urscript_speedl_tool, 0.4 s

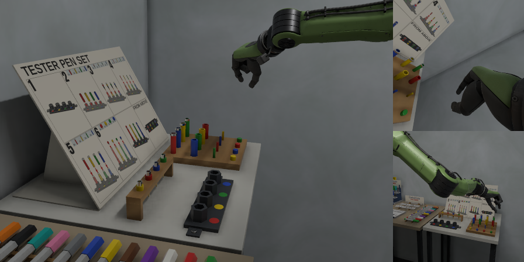R 142 170 973, 12 86 49, -70 -27 65, 11, tips 16 28 124, 16 65 124, 6 44 73, -10 40 65. Camera 1208, 1 31 95, 100 -3 0

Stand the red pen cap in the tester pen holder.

speedl(in_tool([0.133, 0.127, -0.027, 0.49, 0.03, 0.00]), a=5)
rq_move(211)
set_thumb([-0.004, -0.028, 0.009])
set_index([-0.004, 0.030, 0.009])
set_middle([0.000, 0.000, 0.000])
set_ring([0.000, 0.000, 0.003])
